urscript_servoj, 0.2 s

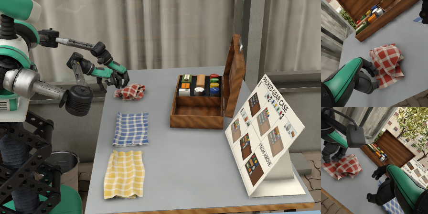R joints 75 21 -83 120 17 -100 87, 453 48 925, 27 1 -96, 96 1 27, 50, tips 15 14 124, 24 79 125, 7 79 125, -10 40 66, -21 39 60. L joints 56 65 -60 116 48 -63 44, 506 227 854, -5 0 -100, -99 14 5, 15, tips 15 -33 124, 23 -62 125, 6 -63 125, -10 -40 65, -21 -39 59. Torso joints 235. Base. Camera 368 -1677 1702, 16 87 -46, 98 -20 -3
servoj([1.3017, 0.3618, -1.4548, 2.0983, 0.2958, -1.7412, 1.5102]) # right
rq_move(123) # right
set_thumb([0.015, 0.014, 0.124]) # right
set_index([0.024, 0.079, 0.125]) # right
set_middle([0.007, 0.079, 0.125]) # right
set_ring([-0.010, 0.040, 0.066]) # right
set_little([-0.021, 0.039, 0.060]) # right
servoj([0.9858, 1.1342, -1.0515, 2.0257, 0.8460, -1.1069, 0.7755]) # left
rq_move(215) # left
set_thumb([0.015, -0.033, 0.124]) # left
set_index([0.023, -0.062, 0.125]) # left
set_middle([0.006, -0.063, 0.125]) # left
set_ring([-0.010, -0.040, 0.065]) # left
set_little([-0.021, -0.039, 0.059]) # left
set_torso([0.235])
set_base([0.000, 0.000, 0.0000])

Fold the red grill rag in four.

rq_move(122) # right
set_ring([-0.010, 0.040, 0.065]) # right
servoj([0.9674, 1.1151, -1.0622, 2.0055, 0.8125, -1.0860, 0.7857]) # left
rq_move(222) # left
set_thumb([0.015, -0.036, 0.124]) # left
set_index([0.023, -0.059, 0.125]) # left
set_middle([0.006, -0.060, 0.125]) # left
set_ring([-0.010, -0.041, 0.066]) # left
set_base([0.000, 0.000, -0.0001])
